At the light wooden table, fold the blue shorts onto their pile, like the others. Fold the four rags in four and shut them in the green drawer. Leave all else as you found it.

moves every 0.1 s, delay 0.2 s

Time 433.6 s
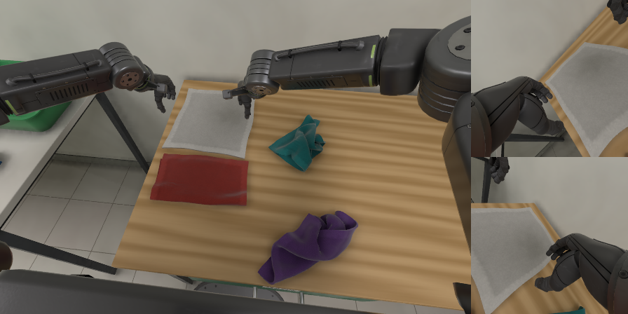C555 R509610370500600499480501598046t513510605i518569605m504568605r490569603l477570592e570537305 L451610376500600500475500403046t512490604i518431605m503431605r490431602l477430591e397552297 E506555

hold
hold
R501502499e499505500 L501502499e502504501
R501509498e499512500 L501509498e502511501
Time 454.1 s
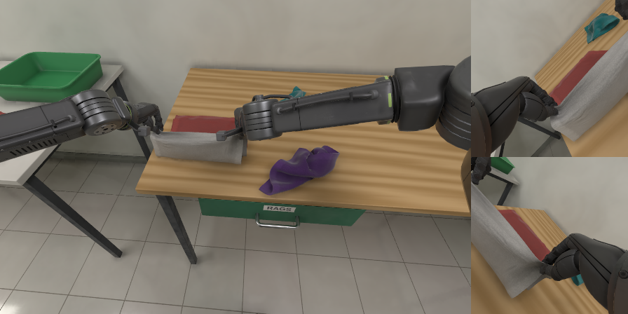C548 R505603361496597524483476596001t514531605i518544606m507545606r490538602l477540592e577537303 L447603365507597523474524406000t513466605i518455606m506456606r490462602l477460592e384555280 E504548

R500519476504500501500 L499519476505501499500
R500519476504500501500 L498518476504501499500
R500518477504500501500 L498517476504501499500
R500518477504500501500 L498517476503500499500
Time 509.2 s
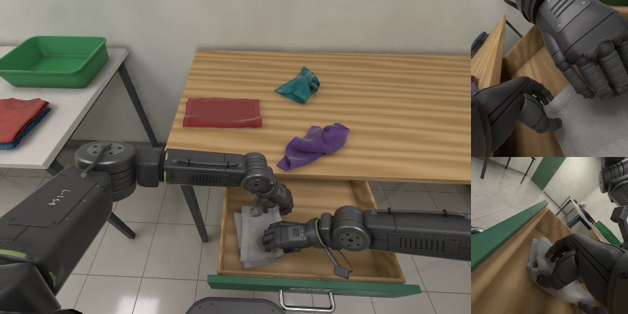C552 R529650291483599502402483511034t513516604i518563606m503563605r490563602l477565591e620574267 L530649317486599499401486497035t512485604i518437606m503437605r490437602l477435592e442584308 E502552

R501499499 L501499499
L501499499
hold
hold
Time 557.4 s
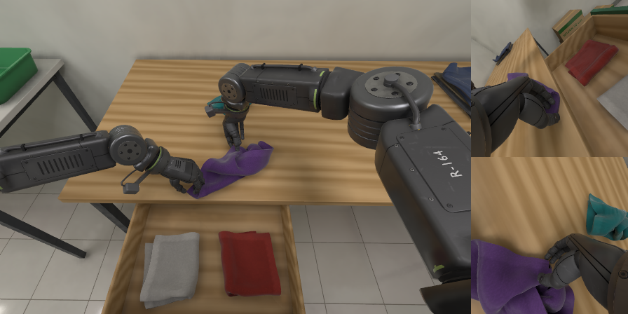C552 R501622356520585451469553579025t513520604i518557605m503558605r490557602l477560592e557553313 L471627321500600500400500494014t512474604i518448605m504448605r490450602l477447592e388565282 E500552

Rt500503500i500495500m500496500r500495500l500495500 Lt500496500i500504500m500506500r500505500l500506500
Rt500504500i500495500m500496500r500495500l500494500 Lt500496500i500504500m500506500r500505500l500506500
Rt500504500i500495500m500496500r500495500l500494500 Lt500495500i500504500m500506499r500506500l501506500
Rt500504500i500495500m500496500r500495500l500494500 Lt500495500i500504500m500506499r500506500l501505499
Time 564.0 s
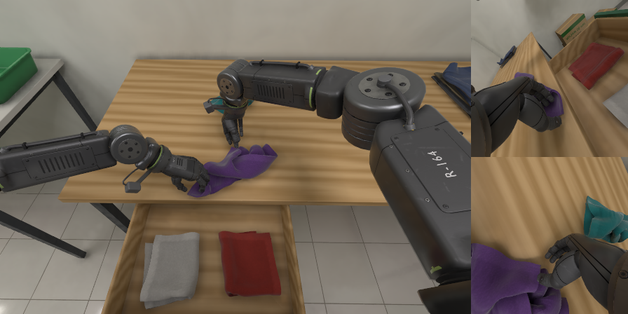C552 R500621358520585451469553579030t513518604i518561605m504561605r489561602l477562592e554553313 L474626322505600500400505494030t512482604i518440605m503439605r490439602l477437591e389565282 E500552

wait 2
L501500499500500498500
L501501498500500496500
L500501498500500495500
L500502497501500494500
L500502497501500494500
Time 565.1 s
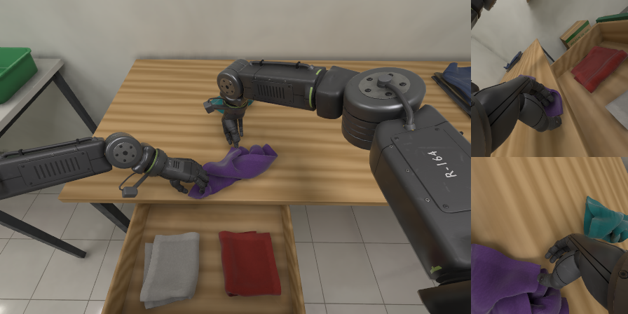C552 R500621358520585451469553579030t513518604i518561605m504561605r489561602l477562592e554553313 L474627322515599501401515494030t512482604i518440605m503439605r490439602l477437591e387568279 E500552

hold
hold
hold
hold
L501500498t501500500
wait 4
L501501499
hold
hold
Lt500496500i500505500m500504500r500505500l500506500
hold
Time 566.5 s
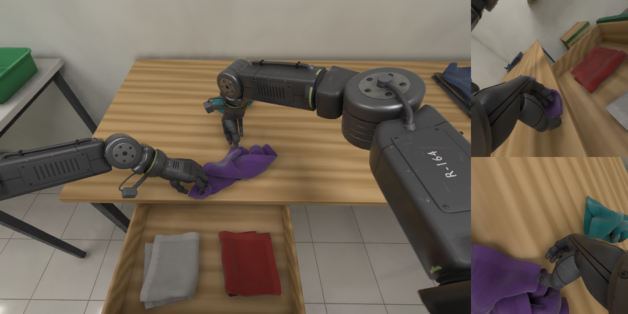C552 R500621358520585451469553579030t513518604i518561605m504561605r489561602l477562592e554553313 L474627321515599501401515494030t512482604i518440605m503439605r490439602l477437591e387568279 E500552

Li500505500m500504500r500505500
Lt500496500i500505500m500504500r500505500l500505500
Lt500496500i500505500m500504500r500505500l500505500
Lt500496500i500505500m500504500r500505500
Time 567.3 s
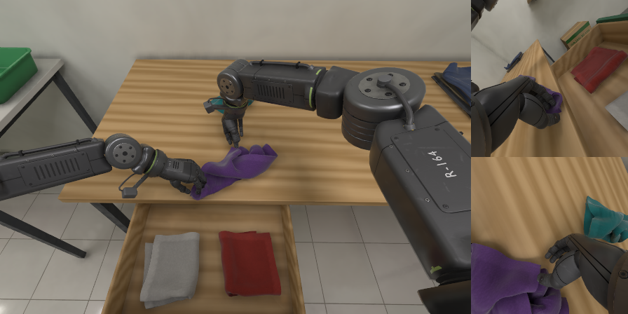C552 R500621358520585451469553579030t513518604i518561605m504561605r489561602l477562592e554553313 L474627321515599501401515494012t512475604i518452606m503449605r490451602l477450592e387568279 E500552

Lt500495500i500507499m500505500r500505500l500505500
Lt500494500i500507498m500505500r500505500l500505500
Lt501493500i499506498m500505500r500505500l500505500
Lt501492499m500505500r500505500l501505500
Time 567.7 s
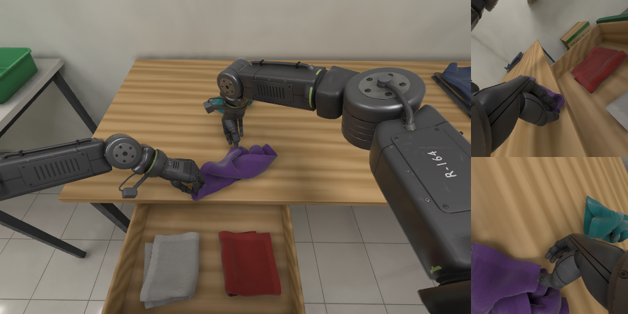C552 R500621358520585451469553579030t513518604i518561605m504561605r489561602l477562592e554553313 L474627321515599501401515494004t512472605i519456606m503455605r490457602l476455592e387568279 E500552

Lt501495499m500506500
Lt501486496i499505498m500503498
Lt504470487i498514494m501507495
Lt507458476i497522489m501510493
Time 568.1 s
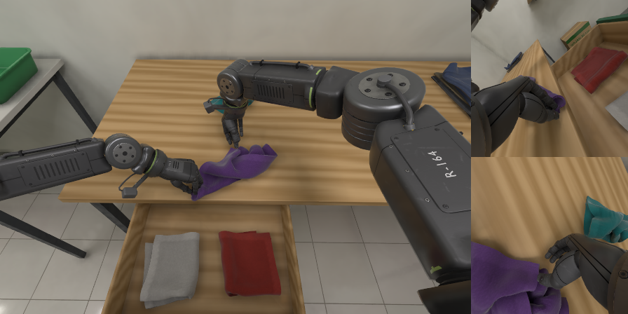C552 R500621358520585451469553579030t513518604i518561605m504561605r489561602l477562592e554553313 L474627321515599501401515494001t512471606i518457606m503459606r490462603l477460592e387568279 E500552

Lt507457472i497524487m501511493
Lt506468477m500510494
hold
Lm500510495
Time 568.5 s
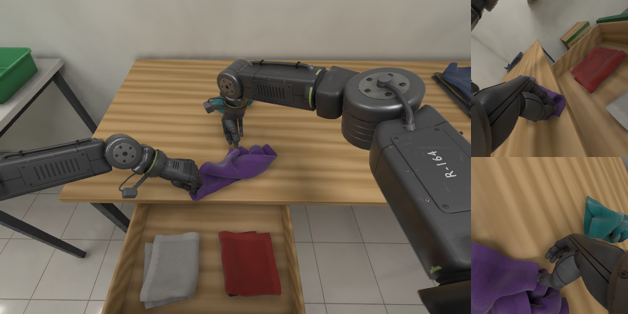C552 R500621358520585451469553579030t513518604i518561605m504561605r489561602l477562592e554553313 L474627321515599501401515494000t512458602i518461604m504460604r490462602l477460592e387568279 E500552

Li497520488
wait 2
L501496500t507471478
L501493501t507472479
L500488501
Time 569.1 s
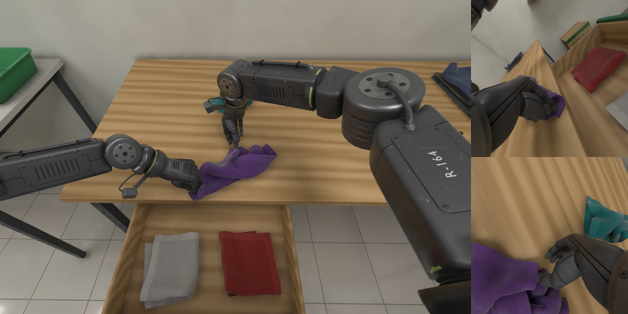C552 R500621358520585451469553579030t513518604i518561605m504561605r489561602l477562592e554553313 L474627321515599501401515494000t511455601i518462604m503460604r490462602l477460592e387568279 E500552

L500485502
L500483502
L500483502
L500485501
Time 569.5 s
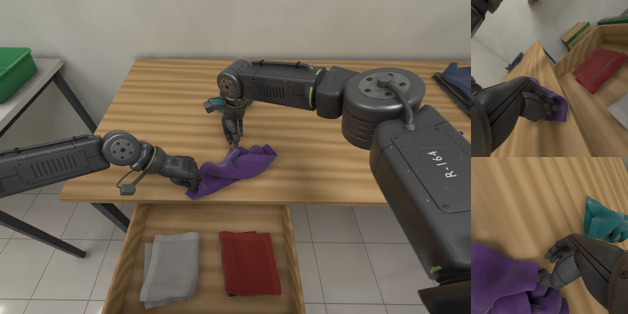C552 R500621358520585451469553579030t513518604i518561605m504561605r489561602l477562592e554553313 L473623322515599501401515494000t511454600i518462604m503460605r490462602l477460592e387566279 E500552

L500487501
Li497518489
Lt505483490i498511494m501506496r500496500l500496500
Lt505483489i498512494
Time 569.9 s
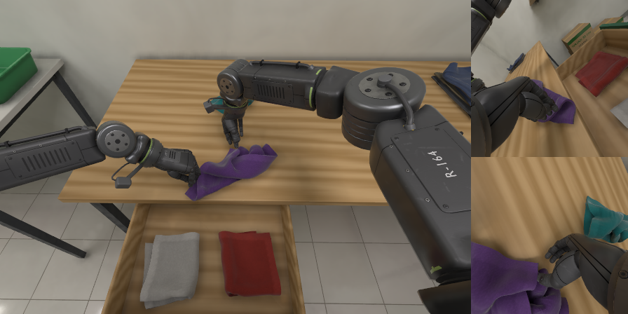C552 R500621358520585451469553579030t513518604i518561605m504561605r489561602l477562592e554553313 L473618323515599501401515494000t511453600i518463604m503460605r490462602l477460592e386565279 E500552

Lt505481488i498513493m502507496
Lt504488494i499509494m502504497r500498500
L501499499t501501502i500502497m501501499
Lt501495499i501506497m499503499
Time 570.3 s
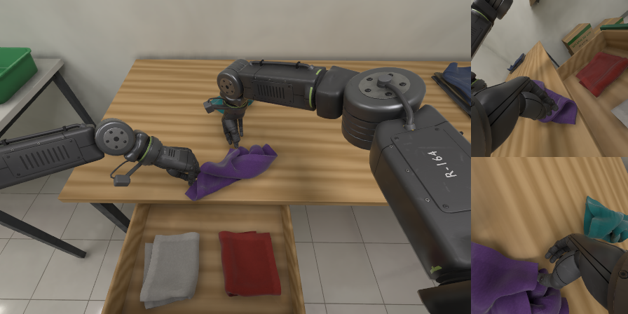C552 R500621358520585451469553579030t513518604i518561605m504561605r489561602l477562592e554553313 L473618323515599501401515494000t512453600i518461604m504460605r490458602l477457592e386565279 E500552

R502496500501502500500 Lt500504502i502501500m500501500
R505491501502505501500 Lt499508503i501499502m500500501
R508486502503508501500 Lt498509502i499498501
R510482503504511501500 Lt498508502m500499500
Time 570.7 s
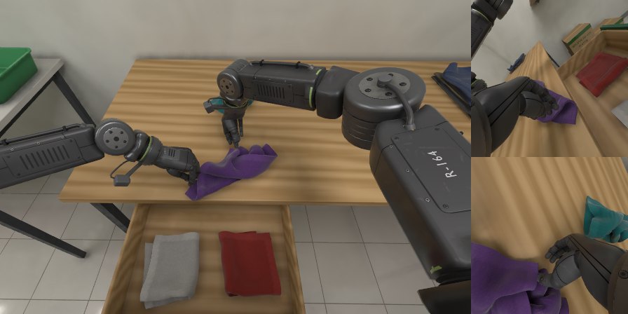C552 R500621358519585451470553579030t513518604i518561605m504561605r489561602l477562592e555552313 L473618323515599501401515494000t512453601i520461604m503460605r490458602l477456592e386565279 E500552

R512481503505513501500e514484499 Lt498509502i500499500m500498500
R513482502505514501500e515482498 Lt498507503
R515486501505515501500 Lt497506502i501499500
R516491500505517501500 Lt497505501
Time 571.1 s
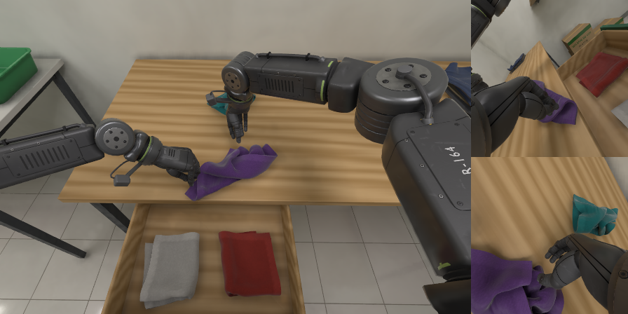C552 R503615360512588453480548585030t513518604i518561605m504561605r489561602l477562592e561547312 L473618323515599501401515494000t512457601i520459605m503461604r490458602l477456592e386565279 E500552

R518496499505518500500 Lt497506501i501498500
R520498498505519499500
R520498497505519499500 Lt496504501i501499500m499498501
R520498497505519498500
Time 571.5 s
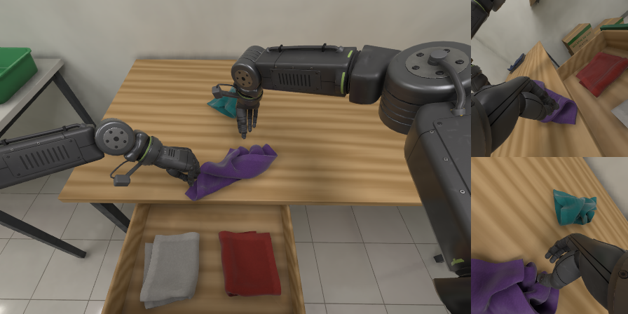C552 R508612360502590457498543590030t513518604i518561605m504561605r489561602l477562592e567543311 L473618323515599501401515494000t512457601i520460605m503460604r490458602l477456592e386565279 E500552

R521498498505520498500 Li502498501
R522499497505520498500
R522499497505519499500
R522499496505518499500e511492496 Lt496505501
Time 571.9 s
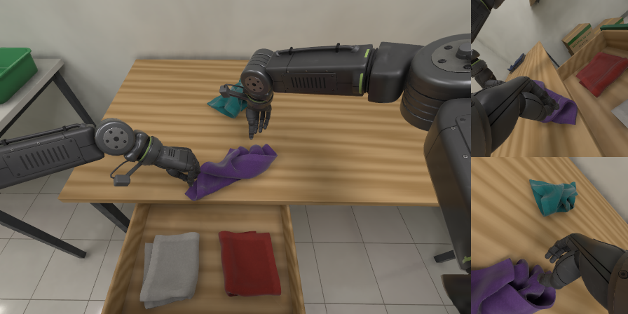C552 R515612360494593464521537591030t513518604i518561605m504561605r489561602l477562592e572540310 L473618323515599501401515494000t512456601i521460605m503461604r490458602l477456592e386565279 E500552

R521499495504517499500
R520499495504517499500
R519499495504516499500 Lt496504501i500499500
R518499495504515499500
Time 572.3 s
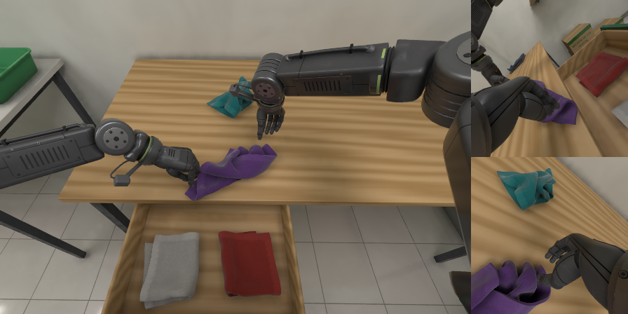C552 R522612359488595471541531586030t513518604i518561605m504561605r489561602l477562592e577537308 L473618323515599501401515494000t512456600i522459605m503460604r490458602l477456592e386565279 E500552

R517499495503513499500 Lm500499501
R514499495502511499500
R511499496502507499500
R506499497501504499500 Lm500498501
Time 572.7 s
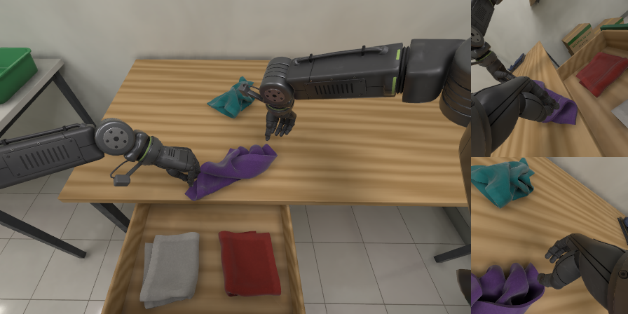C552 R528612358484596478556527578030t513518604i518561605m504561605r489561602l477562592e581536307 L473618323515599501401515494000t512457600i521460605m503461604r490458602l477456592e386565279 E500552

hold
Li501498501
hold
hold
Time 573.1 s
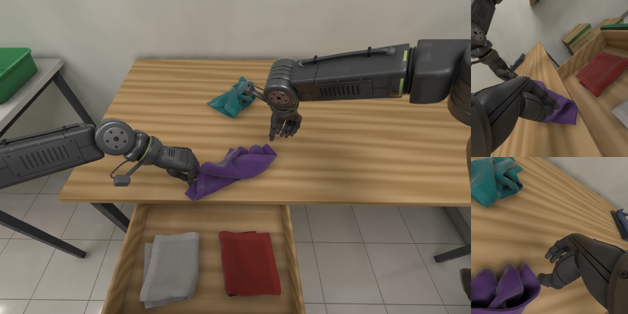C552 R530612357484597480560526576030t513518604i518561605m504561605r489561602l477562592e581536306 L473618323515599501401515494000t512457600i521460605m503461605r490458602l477456592e386565279 E500552

Li501499500
R500500499500499500500t500496500i500503500m500503500r500504500l500504500
R499500500499496500500i500504500m500504500
R497500500499493501500i500503500 Lt495504501
R496500500498490501500
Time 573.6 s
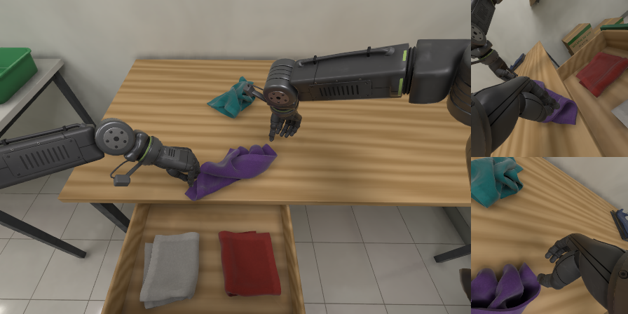C552 R530612357484597479559526576035t513516604i518563605m504563606r489564602l477565592e581536306 L473618323515599501401515494000t512457600i522460605m503461605r490458602l477456592e386565279 E500552

R495500500498488501500
R495500500498485501500
R495501500498484501500e499502501
R495501500497483501500e498501501
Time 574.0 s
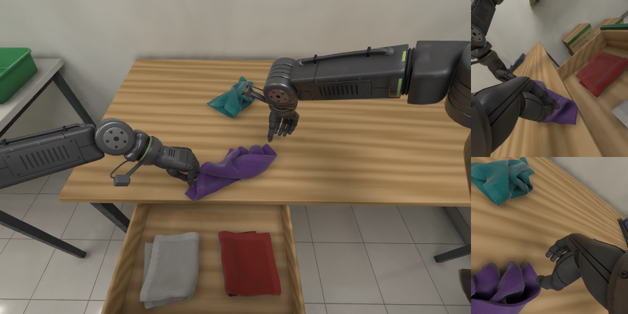C552 R528612358487596475548528583037t513514604i518564605m504565606r489565602l477566592e581537306 L473618323515599501401515494000t512457600i522460605m503461605r490458602l477456592e386565279 E500552

R495502500497482501500
R496503500497481501500
R496504500497481501500
R497505499497481501500
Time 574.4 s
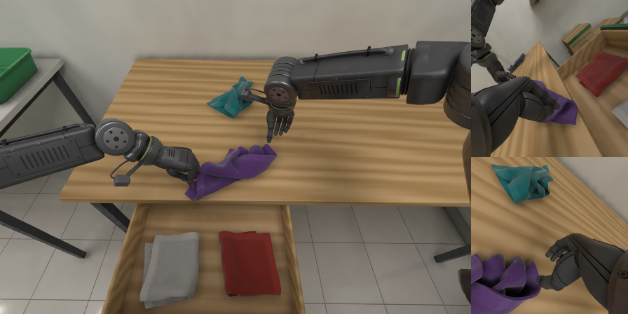C552 R527613358492595469528532590037t513514604i518564605m504565606r489565602l477566592e581538307 L473618323515599501401515494000t512457600i522460605m503461605r490458602l477456592e386565279 E500552

R498506499497481502500
R499506499497482502500
R499507499498484501500
R500512497499488501500
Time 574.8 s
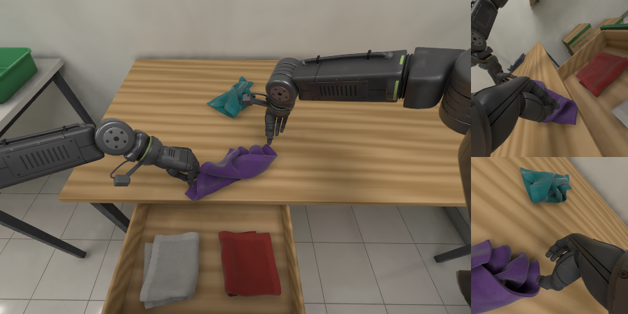C552 R526615358498593464506536593037t513514604i518564605m504565606r489565602l477566592e582541307 L473618323515599501401515494000t512457600i522460605m503461605r490458602l477456592e386565279 E500552

R500518495499493500500
R501524493e499510501
R501524492e497509502
R501517494
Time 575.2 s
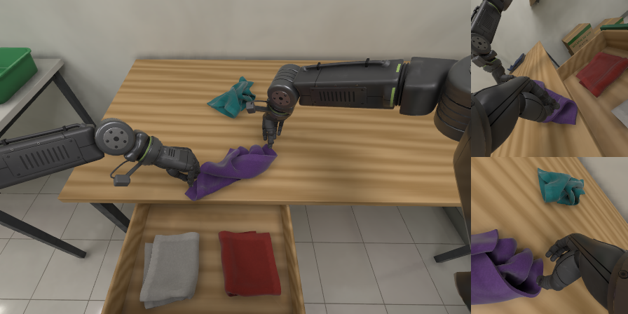C552 R526621357502593463496537593037t513514604i518564605m504565606r489565602l477566592e582544307 L473618323515599501401515494000t512457600i522460605m503461605r490458602l477456592e386565279 E500552

R501508496
hold
hold
Rt500501500m500499500r500499500
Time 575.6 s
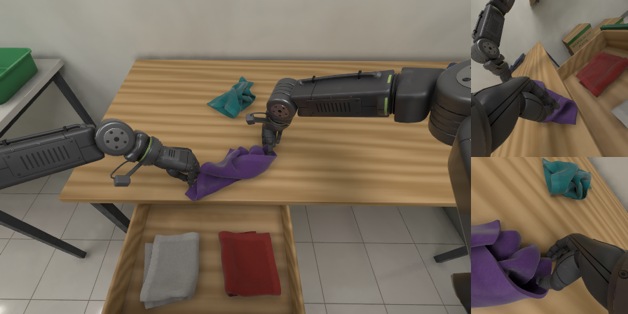C552 R526626355502593463496538593037t513514604i518564605m504565606r489565602l477566592e582546307 L473618323515599501401515494000t512457600i522460605m503461605r490458602l477456592e386565279 E500552

R500499499502500501500t500506500i500495500m500495500r500495500l500495500
R500500499503501501500
R500500498505501500500i500495500m500494500r500495500l500495500
R500501498506501500500t500504500i500495500m500494500r500495500l500495500
R500501497507502500500i500495500m500494500r500495500l500495500
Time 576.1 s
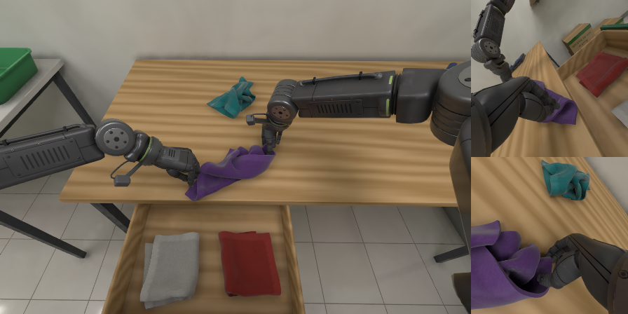C552 R526626355501594465496535594027t513520604i518560605m504560606r489560602l477562592e583546307 L473618323515599501401515494000t512457600i522460605m503461605r490458602l477456592e386565279 E500552

R500501497507502500500t500503500i500495500m500494500r500495500l500495500
R500501498508502500500t500504500i500495500m500494500r500495500l500495500
R500501498508502500500i500495500m500494500r500495500l500495500
R500501498507501500500t500504500i500495500m500494499r500494500l500495500
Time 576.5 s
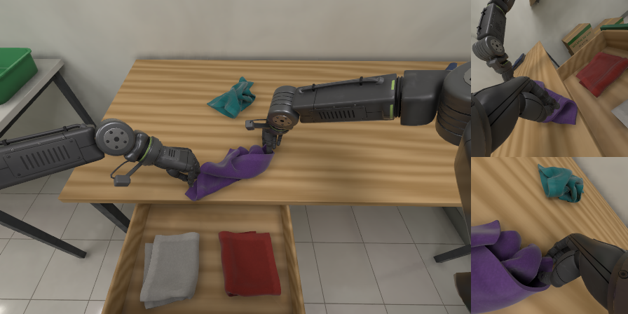C552 R526626355501596474498526596017t513523604i518554605m504552606r489554602l477556592e584545307 L473618323515599501401515494000t512457600i522460605m503461605r490458602l477456592e386565279 E500552

R500501498507501500500t500504500i500495500m500494499r500494500l500495500
R500501498506501500500t500504500i500495500m500495500r500494500l500495500
R500501498505501501500t500504500i500495500m500495500r500494500l500495500
R500501498503501501500t500505500i500494500m500495500r500494500l500495500
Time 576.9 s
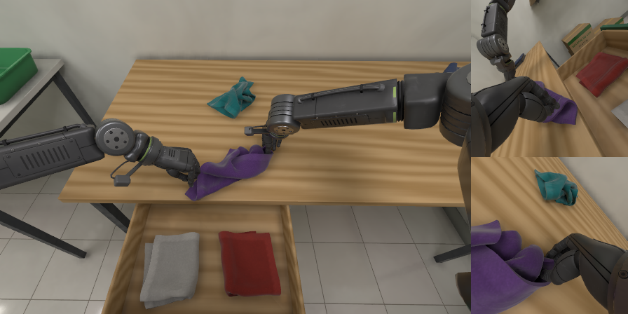C552 R525627355501598482500518598007t513527604i518548605m504545605r489547603l477549592e585545306 L473618323515599501401515494000t512457600i522460605m503461605r490458602l477456592e386565279 E500552

Rt500505500i500494500m500495500r500494500l500495500
Rt500507500i500493499m500495500r500495499l500494500
Ri500493498l500495500
Rt501521493i499489496m501493497
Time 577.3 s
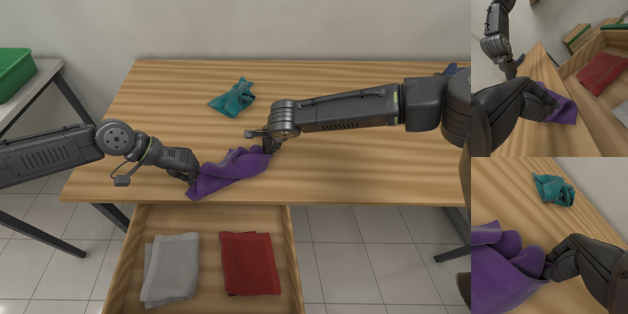C552 R525627355500599485501515599003t513527606i518544606m503542607r489540602l477543592e585546306 L473618323515599501401515494000t512457600i522460605m503461605r490458602l477456592e386565279 E500552

Rt504536482i497480490m501488493r500499500
Rt506545471i495474485m502484490
hold
R500499499t506543472
